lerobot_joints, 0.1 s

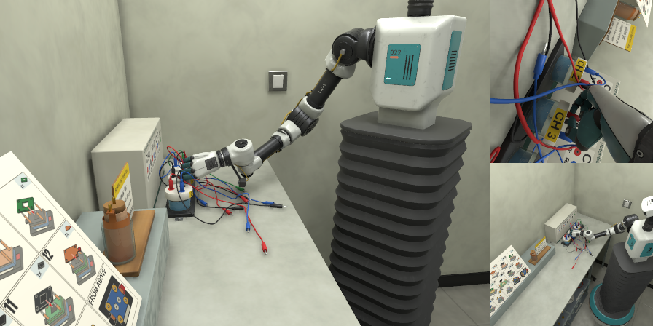R joints -14 36 83 -60 -27 29, 432 -548 87, 31 -89 -32, 95 32 3, 0, tips 15 36 106, 18 56 108, 7 44 66, -10 42 58, -22 41 52. Torso joints 452. Base. Camera 1098 370 512, -69 -65 -33, -68 73 0
{"j1.pos": -13.5, "j2.pos": 36.0, "j3.pos": 82.8, "j4.pos": -60.3, "j5.pos": -27.4, "j6.pos": 28.5, "grip.pos": 0, "thumb_x.pos": 15.3, "thumb_y.pos": 36.4, "thumb_z.pos": 106.0, "index_x.pos": 18.4, "index_y.pos": 56.3, "index_z.pos": 108.5, "middle_x.pos": 6.7, "middle_y.pos": 44.2, "middle_z.pos": 65.8, "ring_x.pos": -10.1, "ring_y.pos": 42.1, "ring_z.pos": 57.8, "little_x.pos": -22.3, "little_y.pos": 41.1, "little_z.pos": 52.3, "t1.pos": 452.1, "forward.pos": 0.0, "left.pos": 0.0, "turn_left.pos": 0.0}

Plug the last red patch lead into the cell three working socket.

{"j1.pos": -13.9, "j2.pos": 36.0, "j3.pos": 83.8, "j4.pos": -59.2, "j5.pos": -27.9, "j6.pos": 27.3, "grip.pos": 8, "thumb_x.pos": 17.4, "thumb_y.pos": 29.9, "thumb_z.pos": 108.0, "index_x.pos": 17.4, "index_y.pos": 63.5, "index_z.pos": 107.4, "middle_x.pos": 5.7, "middle_y.pos": 43.4, "middle_z.pos": 74.4, "ring_x.pos": -10.1, "ring_y.pos": 40.6, "ring_z.pos": 65.0, "little_x.pos": -21.7, "little_y.pos": 40.1, "little_z.pos": 56.1, "t1.pos": 452.1, "forward.pos": 0.1, "left.pos": 0.1, "turn_left.pos": 0.0}
